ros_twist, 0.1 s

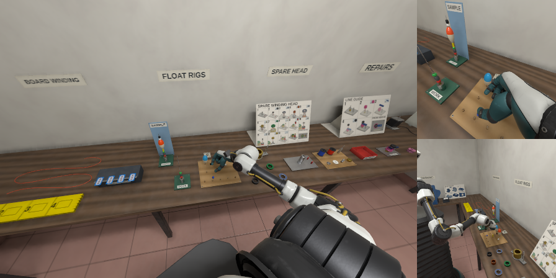R 443 -349 91, 13 51 -85, 97 -23 2, 22, tips 15 19 124, 15 68 125, 6 43 73, -10 40 65, -21 39 59. Base. Head -34 40. Camera 70 -53 708, 62 -42 -66, -56 -83 1

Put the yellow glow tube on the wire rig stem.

twist: {linear: {x: -0.016, y: -0.090, z: -0.040}, angular: {x: 0.17, y: 0.01, z: -0.32}}
gripper: {position: 0.019}
thumb: {thumb_x: 0.000, thumb_y: -0.010, thumb_z: -0.003}
index: {index_x: 0.000, index_y: 0.000, index_z: 0.000}
middle: {middle_x: 0.000, middle_y: 0.000, middle_z: 0.000}
ring: {ring_x: 0.000, ring_y: 0.000, ring_z: 0.000}
little: {little_x: 0.000, little_y: 0.000, little_z: 0.000}
cmd_vel: {linear: {x: 0.000, y: 0.000}, angular: {z: 0.00}}
head: {pan: 0.00, tilt: 0.00}
